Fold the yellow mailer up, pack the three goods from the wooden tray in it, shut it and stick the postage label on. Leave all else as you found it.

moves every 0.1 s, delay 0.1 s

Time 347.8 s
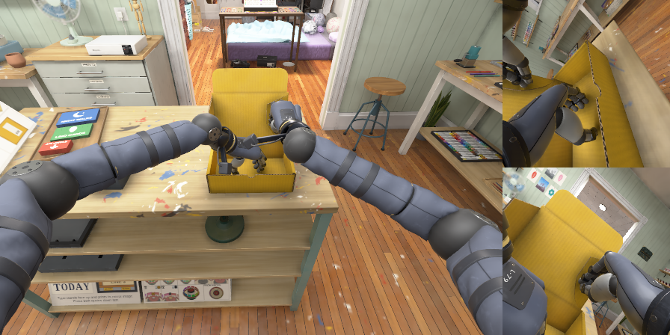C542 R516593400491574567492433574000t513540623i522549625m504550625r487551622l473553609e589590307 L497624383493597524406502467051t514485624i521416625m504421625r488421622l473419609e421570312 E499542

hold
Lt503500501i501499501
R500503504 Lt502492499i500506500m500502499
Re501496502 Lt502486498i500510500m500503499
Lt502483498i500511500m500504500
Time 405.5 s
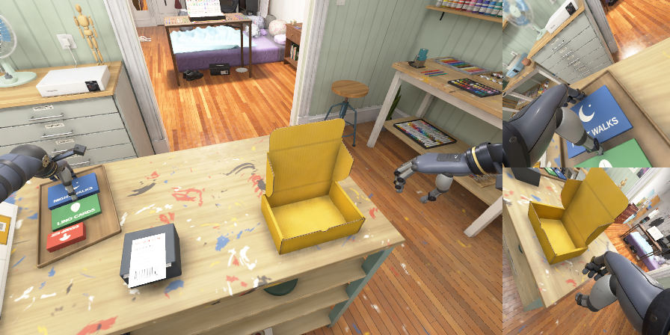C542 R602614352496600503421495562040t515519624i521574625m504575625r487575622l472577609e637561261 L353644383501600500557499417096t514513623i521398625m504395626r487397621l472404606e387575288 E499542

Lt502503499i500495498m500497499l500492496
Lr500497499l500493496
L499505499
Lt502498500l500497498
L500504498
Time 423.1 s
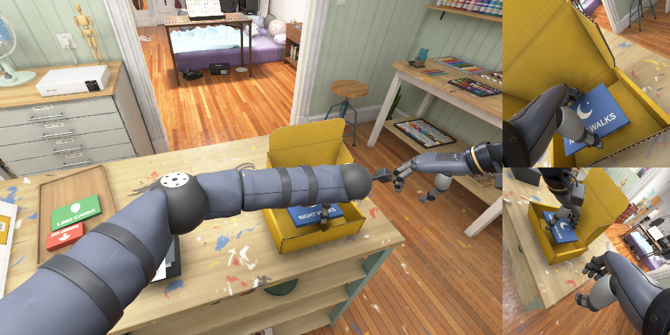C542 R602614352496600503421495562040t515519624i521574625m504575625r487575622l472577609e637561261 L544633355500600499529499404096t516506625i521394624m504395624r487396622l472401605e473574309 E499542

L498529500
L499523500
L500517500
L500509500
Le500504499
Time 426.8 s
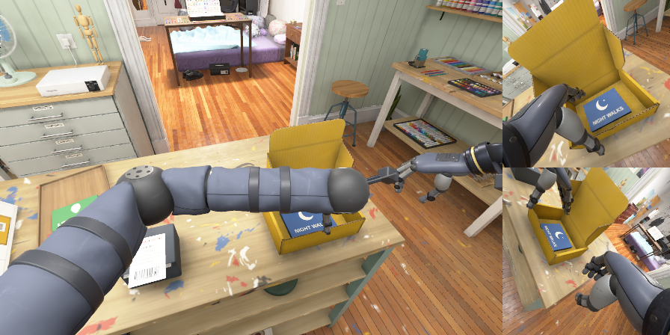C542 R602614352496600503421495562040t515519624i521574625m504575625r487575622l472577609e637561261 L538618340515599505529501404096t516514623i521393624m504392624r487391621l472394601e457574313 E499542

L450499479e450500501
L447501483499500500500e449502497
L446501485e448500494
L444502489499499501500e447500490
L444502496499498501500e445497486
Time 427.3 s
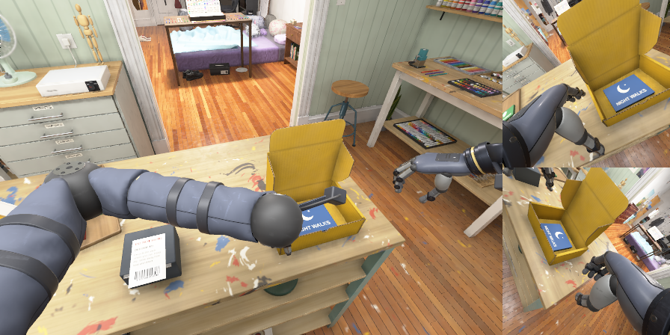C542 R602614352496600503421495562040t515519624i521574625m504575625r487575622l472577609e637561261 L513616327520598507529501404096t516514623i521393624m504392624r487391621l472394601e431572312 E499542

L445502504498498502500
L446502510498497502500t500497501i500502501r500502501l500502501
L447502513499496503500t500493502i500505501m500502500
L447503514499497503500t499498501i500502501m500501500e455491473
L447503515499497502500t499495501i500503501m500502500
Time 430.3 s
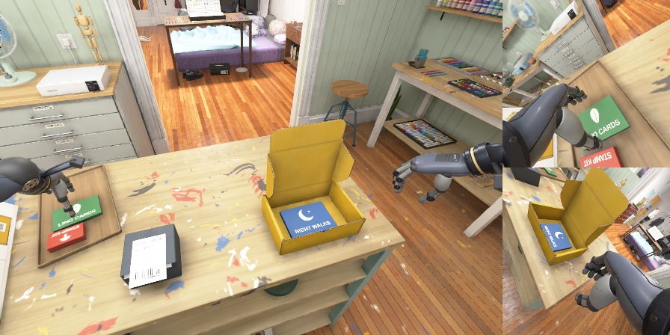C542 R602614352496600503421495562040t515519624i521574625m504575625r487575622l472577609e638561261 L369635360500600500556500417088t515505624i521402625m504401625r488401621l472402605e369565262 E499542

L500505499m500501500l501502501
L499517500l500501501
L499524500
L500521500l500499500
L500514500t500502500i500498500m500497500r500498500l500497498
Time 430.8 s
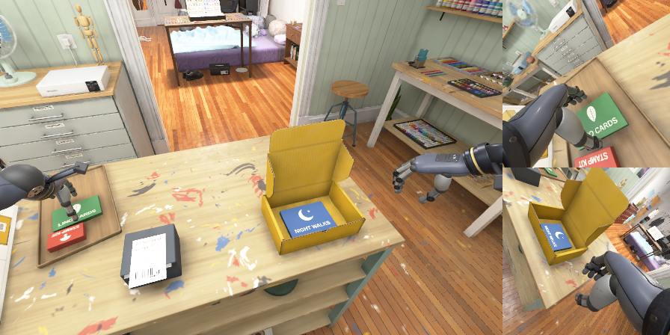C542 R602614352496600503421495562040t515519624i521574625m504575625r487575622l472577609e637561261 L369641360500600500556500417088t515505624i521402625m504402625r488401621l472403606e370567263 E499542

L501506499
L501502498m500498500
L501500498
L500502499
L500506500
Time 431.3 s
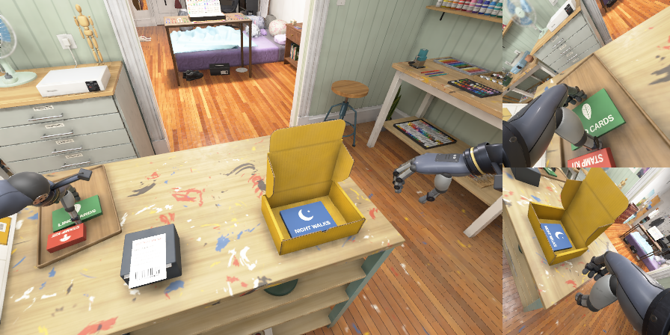C542 R602614352496600503421495562040t515519624i521574625m504575625r487575622l472577609e637561261 L370644359500600500556500417092t515506624i521400625m504400625r487399621l473403606e370568263 E499542

L500507500
L500504500
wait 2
Lt500498500i500502500m500502500r500502500l499498499
hold
Lt500496500i500504500m500504500r500504500l499500500
Lt500494501i500503501m500503501
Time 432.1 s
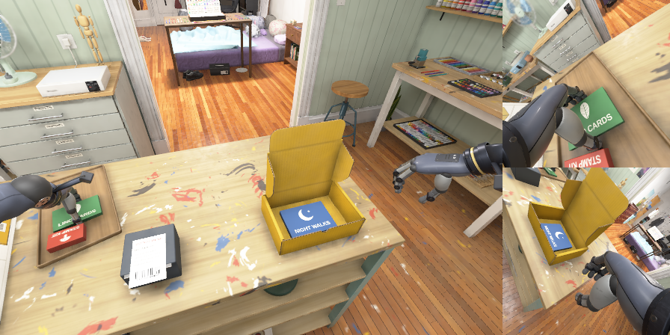C542 R602614352496600503421495562040t515519624i521574625m504575625r487575622l472577609e637561261 L369646359500600501556501417089t515505624i521402625m504400625r488401621l473403606e371569264 E499542

Lt500487501i500507501m500505500r500504500l500501500
Lt501476500i500512501m500508500r500506500l500503501
Lt501470499i499517501m500510500r500505501
Lt501470499r500505501
Lt501469498i500518500m500509500r500505501l499498500
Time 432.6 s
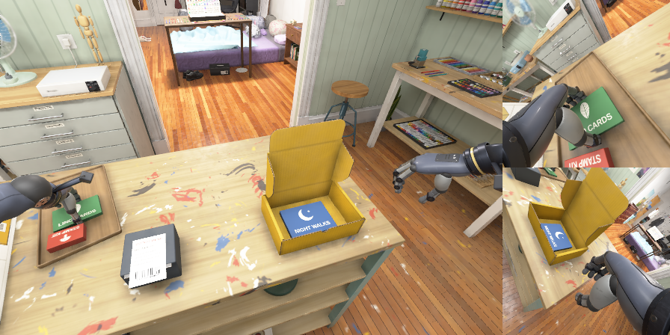C542 R602614352496600503421495562040t515519624i521574625m504575625r487575622l472577609e637561261 L370646359500600500556500417080t516499625i521405625m504404625r487404621l473411609e370569264 E499542

hold
L499501501
hold
hold
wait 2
L500484500
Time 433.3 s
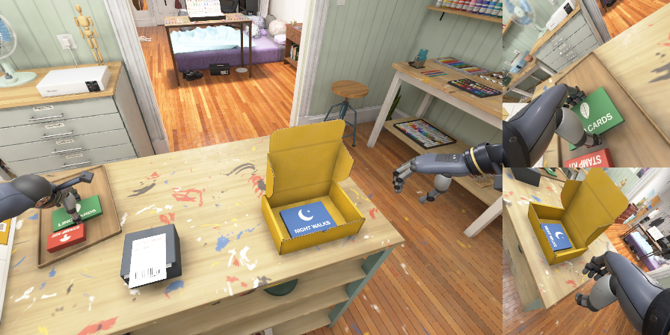C542 R602614352496600503421495562040t515519624i521574625m504575625r487575622l472577609e637561261 L369646359500600500556500417079t516499625i521405625m504405625r487405622l472409608e370569264 E499542

L500466500
L500457501
L502459499
L507463498t499469498r501504500
L514470497500501499500
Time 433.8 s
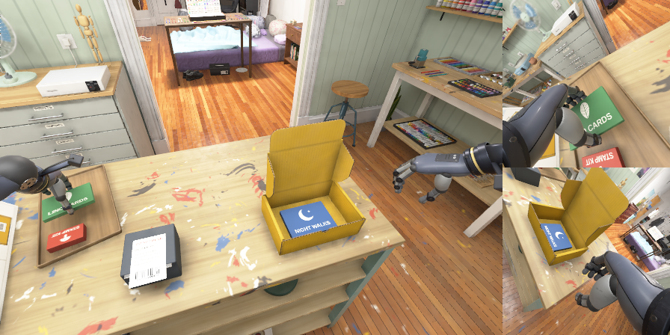C542 R602614352496600503421495562040t515519624i521574625m504575625r487575622l472577609e637561261 L369633359500600500556501417079t516499625i521405625m504405625r487405622l472409608e369565261 E499542

L526480493500502498500e498492497
L538488489500503498500e498494496
L547493486501503498500e499497498
L551497485501503498500
L552498486501503498500
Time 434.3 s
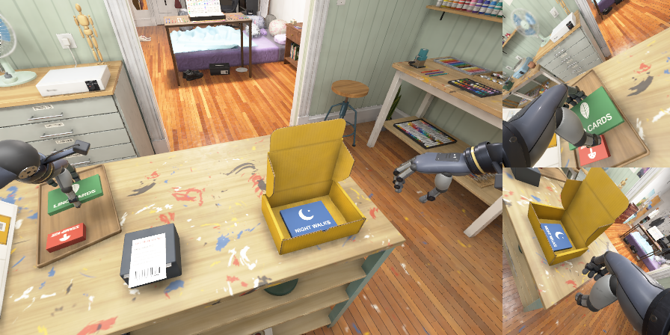C542 R602614352496600503421495562040t515519624i521574625m504575625r487575622l472577609e637561261 L386620355502600501553500415079t515499625i521405625m504405625r488404621l472409608e368561258 E499542

L552499486500504498500
L552498485500504497500
L552498485500504497500
L552498485501503497500e507500517
L552498486501503498500
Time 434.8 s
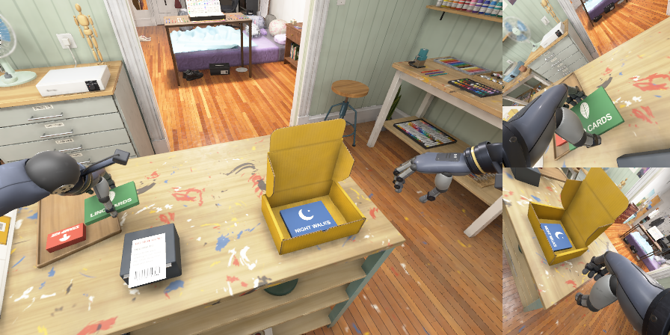C542 R602614352496600503421495562040t515519624i521574625m504575625r487575622l472577609e637561261 L414619347506600503548499412079t515499625i521405625m504405625r488404621l472409608e369563263 E499542

L552498485500504498500
L552499485500504498500
L551498485501503497500
L551498485501503497500e521504530
L551498485501504498500e525505532
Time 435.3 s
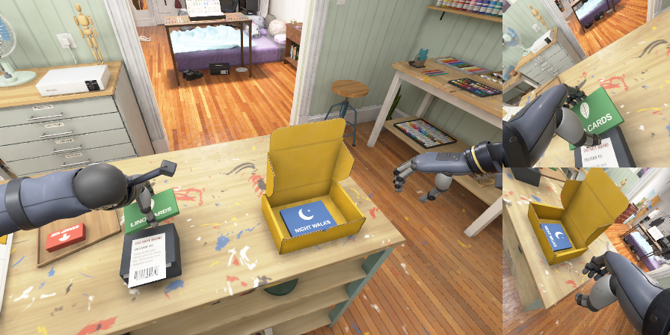C542 R602613352496600503421495562040t515519624i521574625m504575625r487575622l472577609e637561261 L442618340511599504542499409079t515499625i521405625m504405625r488404621l472409608e376564276 E499542

L552498486501504498500e530506534
L552498485500504498500e533506534
L552498485500503497500t501469498i499518501e536506533
L552498485501503497500e539508531
L552498485501504498500e544506530
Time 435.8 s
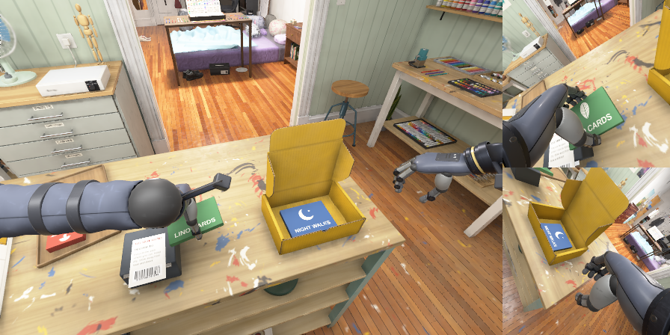C542 R602614352496600503421495562040t515519624i521574625m504575625r487575622l472577609e637561261 L470617332515599505537499407079t515499625i521405625m504405625r488404621l472409608e392568294 E499542

L551498486501504498500
L551498486501503498500
L552498490501503498500
L553499495500503498500e553503517
L553499503e552500514
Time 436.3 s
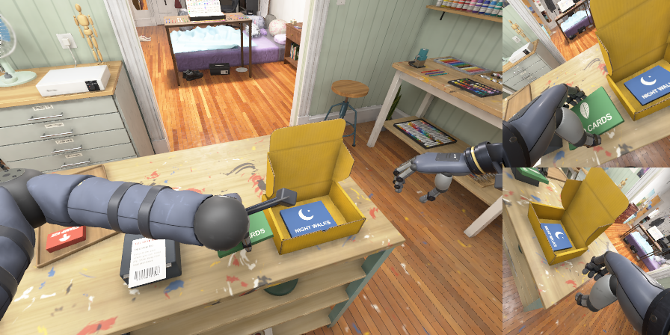C542 R602614352496600503421495562040t515519624i521574625m504575625r487575622l472577609e637561261 L499616326519598506531500405079t515499625i521405625m504405625r488404621l472409608e417572309 E499542

L552499510e551499510
L552499514e550500506
L551499516e549499503
L548501519500500501500e547499500
L544503524500500503500e544495498
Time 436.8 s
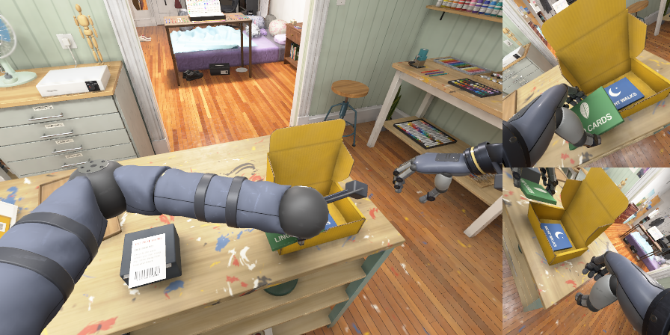C542 R602614352496600503421495562040t515519624i521574625m504575625r487575622l472577609e637561261 L527616331519598505530499404079t515499625i521405625m504405625r488404621l472409608e445572314 E499542

L533508534499500507500
L522513543498500510500
L512517542497500510500
L507522534498500509500
L503529521499501506500
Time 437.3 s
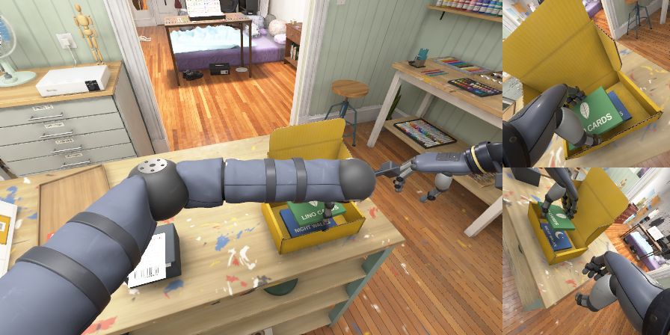C542 R602614352496600503421495562040t515519624i521574625m504575625r487575622l472577609e637561261 L542622349506600501530499405079t515499625i521405625m504405625r488404621l472409608e467570311 E499542

L500533510e510521493
L498532504e505524494
L498528502
L499522501501500500500e503517494
L499517500e502517494
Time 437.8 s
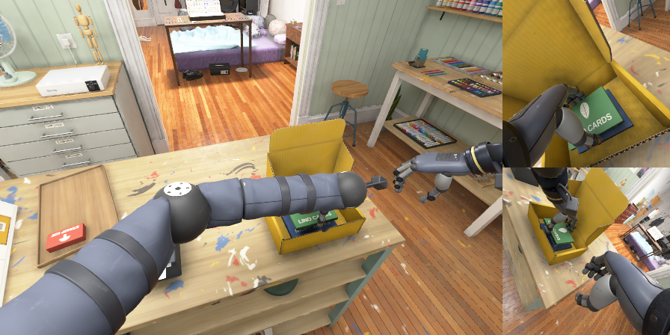C542 R602614352496600503421495562040t515519624i521574625m504575625r487575622l472577609e637561261 L543638355500600499529499404079t515499625i521405625m504405625r488404621l472409608e473579307 E499542

L500509499e501511496
hold
L499500500
Lt502469498i500519501r499505500
hold
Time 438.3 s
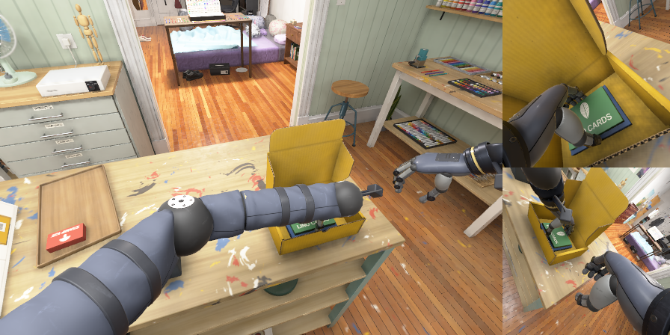C542 R602614352496600503421495562040t515519624i521574625m504575625r487575622l472577609e637561261 L543643355500600500529500404079t515499625i521405625m504405625r488404621l472409608e474584306 E499542

hold
Lt500473499i500517501m500507501
Lt500475499i500516501
Lt500487500i500508501m500503500r500502500
Lt500499500i500500501m500500499r500499500
L500500500t500501500i500498500m500498499r500498500l500498499
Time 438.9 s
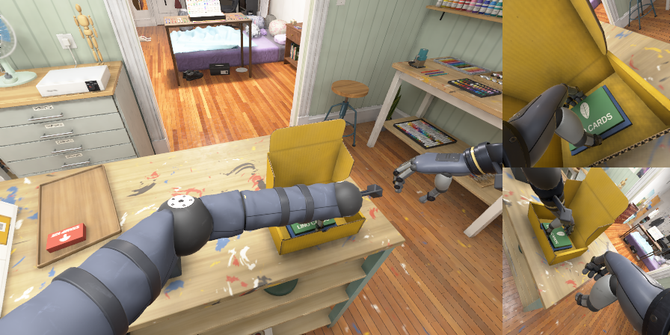C542 R602614352496600503421495562040t515519624i521574625m504575625r487575622l472577609e637561261 L543643355500600500529500404080t516500624i521405625m504405625r487405621l472409608e474584306 E499542

Lt500502500i500497500m500497500r500497500l500497499
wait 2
Lt500504500i500498500m500498500r500497500l500494497
Lt499504500
Li500499500r501498500
hold
L500493500
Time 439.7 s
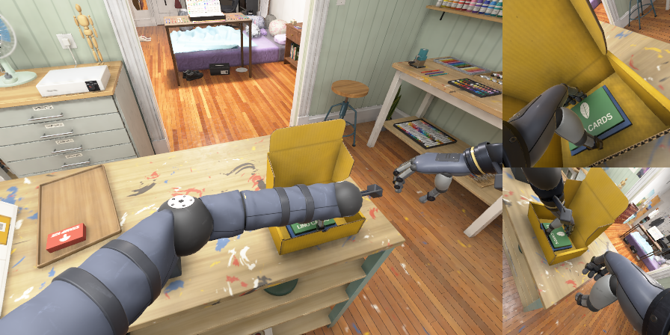C542 R602614352496600503421495562040t515519624i521574625m504575625r487575622l472577609e637561261 L543643355500600500529500404091t516506624i521400625m504400625r487399621l473402606e474584306 E499542

L500481500
L499472500
L499469499
L499469500
L500469500l499498499
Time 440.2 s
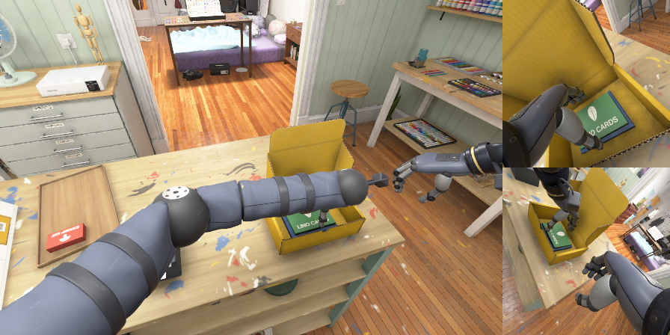C542 R602614352496600503421495562040t515519624i521574625m504575625r487575622l472577609e637561261 L543632355500600500529500404091t515506624i521400625m504400625r488399621l473402606e472580308 E499542

L497473489501499497500e488487507
L493478469503500491500e472488512
L485484456503500488500e460497511
L476486453503500488500e459497509
L467491460502500491500e456492508
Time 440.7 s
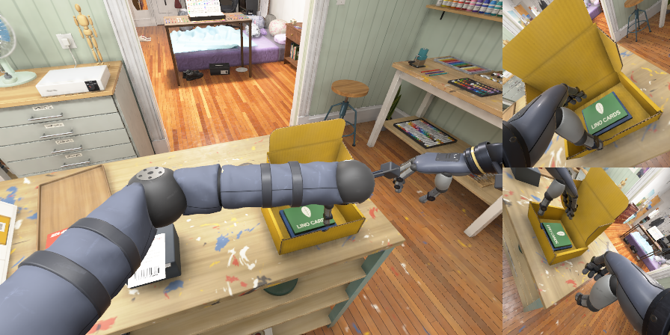C542 R602614352496600503421495562040t515519624i521574625m504575625r487575622l472577609e637561261 L541619344511599504529501404092t515506624i521400625m504400625r488399621l473402606e462574312 E499542

L458496471500500495500e454495505
L453499479499500498500e454501501
L450501483e452502498
L448501485e450500495
L447501487e450500491
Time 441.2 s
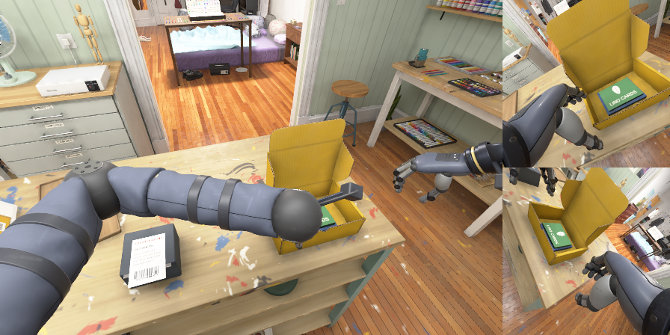C542 R602614352496600503421495562040t515519624i521574625m504575625r487575622l472577609e637561261 L519616329520598507529501404092t515506624i521400625m504400625r488399621l472402606e437572313 E499542

L447502491499499501500t500496501i500501501m500502501r500502500l500499500e448498488
L447502496499498502500t500492502i500504501m500503501
L447502501499498502500t500496501i500502500m500501500r500503500l500501500
L448502505498498503500t500488501i500506501m500503500l500501500
L448502506498498503500t499501499i500501499r500503500e452492473
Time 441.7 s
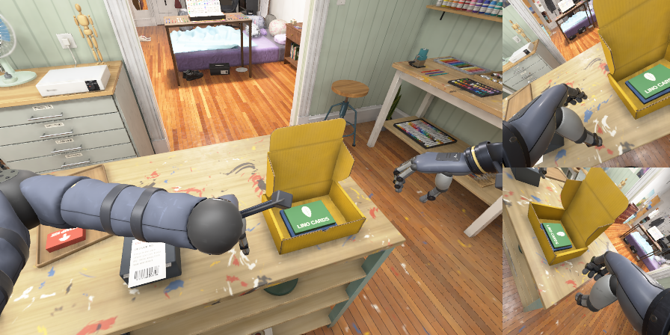C542 R602614352496600503421495562040t515519624i521574625m504575625r487575622l472577609e637561261 L491616325518598506531500405083t516501626i521403626m504402626r488401621l473402606e410571305 E499542

L448502506499498503500t500502500i500499500m500501500l500501501e452491469
L448502506499498502500t500495500i500503500m500503500r500503500l500502501e455491465
L448503506499497502500t500502499i500500499m500500499l500501501e459491463
L448502507499497503500t500496500i500502500m500502500r500503500l500503501
L448502507499498503500t500505499i500499499m500503500
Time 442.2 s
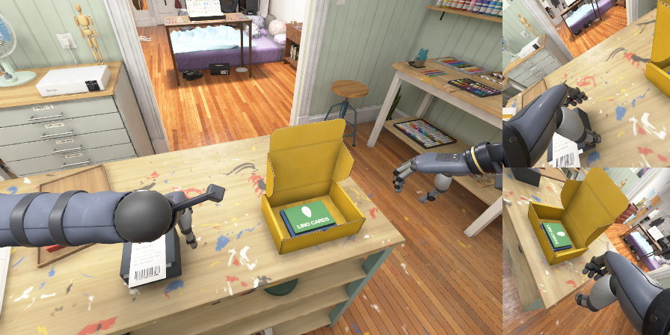C542 R602614352496600503421495562040t515519624i521574625m504575625r487575622l472577609e637561261 L463618328514599505535499406075t515496626i521406626m504405625r488405621l473404607e385567288 E499542

L448502507499498502500t500499499i500504500m500505500r500503500l500501501
L448502506500497502500t500500499i500503500l500501501
L448501506500497503500t500498499i500504500m500503500r500503500l500503501
L448502506499498503500t500497500i500502500
L448502507499498502500t500488500i500506500m500504500r500503500l500503501
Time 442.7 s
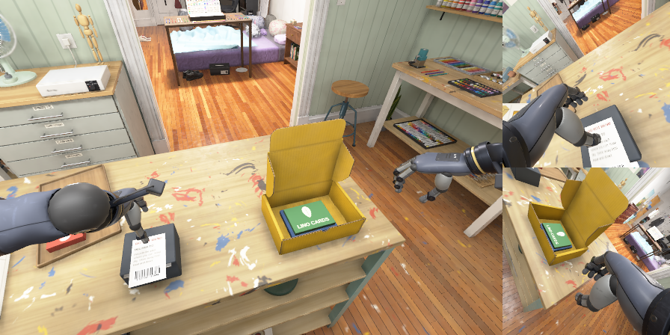C542 R602614352496600503421495562040t515519624i521574625m504575625r487575622l472577609e637561261 L435619331509600504539500408072t515497624i521409626m504410625r488409621l473407608e370564265 E499542

L448502507499498502500t500497500i500500499m500501500
L448502507499497503500t500491500i500504500m500503500r500503500l499500500
L448502506499497503500t500503500i500502500
L448502506499498502500t500499500i500502500m500501500r500503500l499501499
L448502506500498502500t500502500i500502500m500502500l499499499
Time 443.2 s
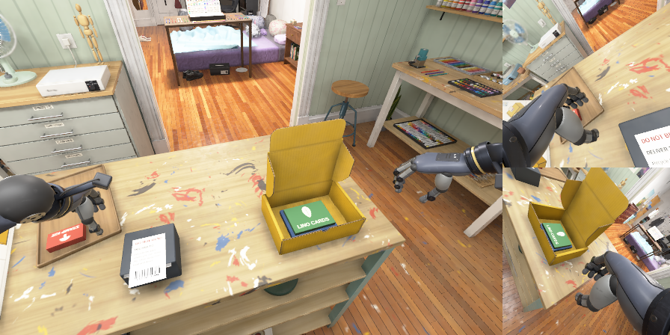C542 R602614352496600503421495562040t515519624i521574625m504575625r487575622l472577609e637561261 L406620334505600501543499410059t515488625i521414625m504414625r488413621l473414610e365561248 E499542

L449502506500497503500t500498500i500501500m500501500r500503500l499500499
L450502506499497503500t500489499i500506500m500503500l499499498
L458505505499498502500t500497500i500502500m500501500
L471510504t500490499i500507500m500504500
L484520502t500505500i500499500m500502500r500501500
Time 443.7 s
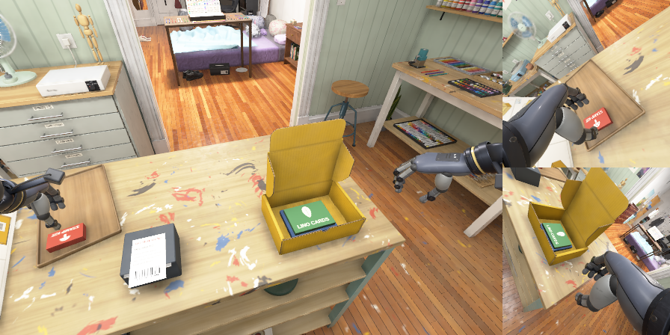C542 R602614352496600503421495562040t515519624i521574625m504575625r487575622l472577609e637561261 L380622337501600500547499412051t515483624i521419625m504416625r488416621l473417610e364560240 E499542

L492532501i500499500
L497531500500499501500
L499516500
L500504500
hold
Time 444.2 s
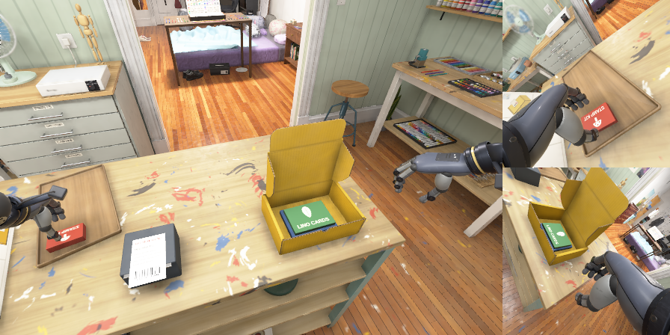C542 R602614352496600503421495562040t515519624i521574625m504575625r487575622l472577609e638561261 L375634337500600499548500412054t515488624i521418625m504418625r488417621l472415609e364561242 E499542

hold
hold
hold
L500499501
hold
hold
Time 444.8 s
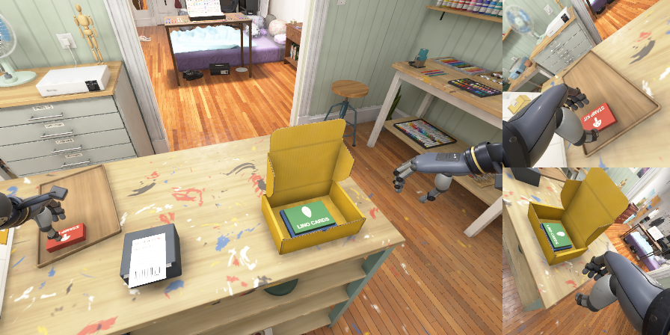C542 R602614352496600503421495562040t515519624i521574625m504575625r487575622l472577609e637561261 L375634338500600500548500412055t515488624i521418625m504418625r488417621l472415609e364561242 E499542

hold
L500512500
L500523501
L500524501
L499518500t500499500r499502500l500502500
L499510502t500494500i500503500m500501500
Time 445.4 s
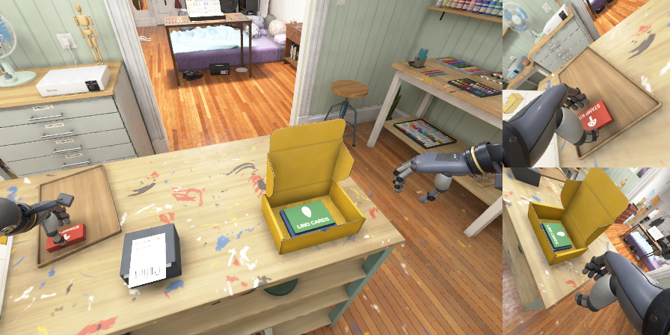C542 R602614352496600503421495562040t515519624i521574625m504575625r487575622l472577609e637561261 L375641338500600500548500412055t515488624i521418625m504418625r488417621l472415609e365563244 E499542

L498503503t500499500i500501500m500501500
L499500503t500495500i500503500m500502500
Lt500504500i500498500m500499500r500498500l500498500
L500500500
L501500498t500505500
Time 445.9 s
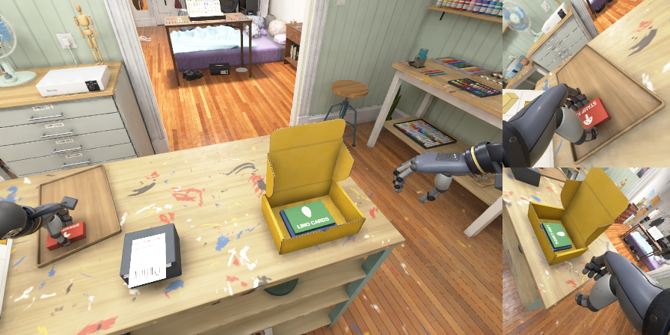C542 R602614352496600503421495562040t515519624i521574625m504575625r487575622l472577609e637561261 L375644339500600500548500412050t515485624i521420625m504419625r487419621l472417609e365564246 E499542

Lt500502500
hold
L500504500
L500508500
L500506500
